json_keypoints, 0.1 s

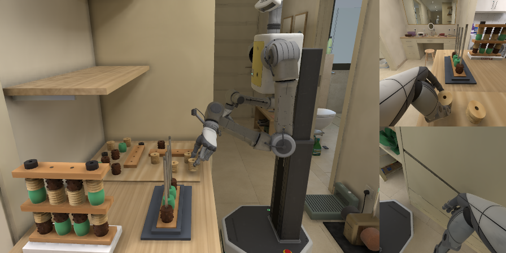R 222 -246 842, -38 0 -93, 93 2 -38, 104, tips 9 -10 133, 25 112 135, 7 113 135, -11 113 131. L 449 419 945, 53 13 -84, 29 -96 3, 17, tips 15 -28 134, 16 -76 135, 7 -47 72, -11 -44 64. Base. Camera 446 1361 1400, 2 -95 -31, -100 -2 -1
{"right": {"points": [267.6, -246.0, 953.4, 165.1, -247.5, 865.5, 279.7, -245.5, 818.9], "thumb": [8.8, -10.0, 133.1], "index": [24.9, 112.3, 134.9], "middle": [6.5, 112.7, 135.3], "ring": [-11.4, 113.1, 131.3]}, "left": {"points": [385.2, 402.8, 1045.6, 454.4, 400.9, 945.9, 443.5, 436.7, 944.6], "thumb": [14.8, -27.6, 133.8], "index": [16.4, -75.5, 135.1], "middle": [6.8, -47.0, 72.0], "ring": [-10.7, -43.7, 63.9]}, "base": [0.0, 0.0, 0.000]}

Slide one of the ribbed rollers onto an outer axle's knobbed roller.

{"right": {"points": [267.7, -245.8, 953.3, 165.2, -247.4, 865.5, 279.7, -245.5, 818.9], "index": [24.9, 112.2, 134.9], "middle": [6.5, 112.7, 135.4], "ring": [-11.4, 113.0, 131.4]}, "left": {"points": [386.5, 406.8, 1085.0, 453.5, 411.4, 984.9, 447.1, 433.1, 984.2], "thumb": [16.8, -53.3, 125.9], "index": [19.4, -51.4, 127.7], "middle": [6.8, -47.0, 68.9], "ring": [-10.7, -44.7, 60.9]}, "base": [0.0, 0.1, 0.000]}
